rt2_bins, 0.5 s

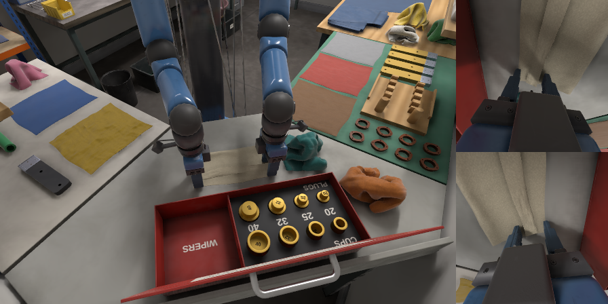R 547 -210 16, 4 0 -100, 99 -14 4, 47. L 583 10 16, 4 -1 -100, -99 14 -4, 47. Base. Camera 969 -246 625, -61 19 -77, 33 95 -2

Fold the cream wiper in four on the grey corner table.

0 127 128 139 128 132 128 179 127 128 139 130 133 128 178 128 128 128
